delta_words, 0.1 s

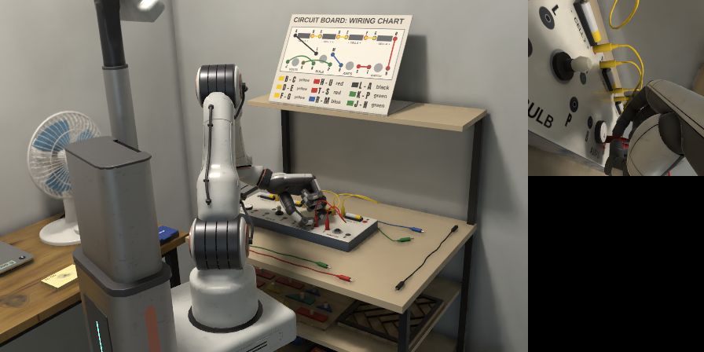R 128 719 1569, 52 70 -50, 79 -16 59, 0, tips 22 52 154, 26 79 156, 9 62 97, -14 58 86, -31 57 78. Camera 1519, -2 34 94, 100 5 0

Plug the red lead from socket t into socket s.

R down 2 near 3 tipaway 0t503511496i501489495m500500500r500500500l500501500
